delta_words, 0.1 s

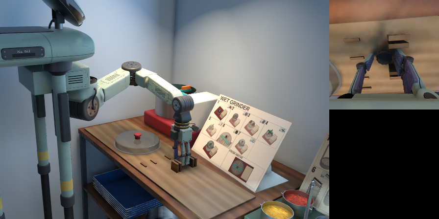R 94 678 1334, 1 100 0, 54 -1 -84, 54. Base. Camera 1479, 1 33 95, 100 -4 0

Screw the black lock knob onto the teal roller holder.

R right 0 close 40 B500500500
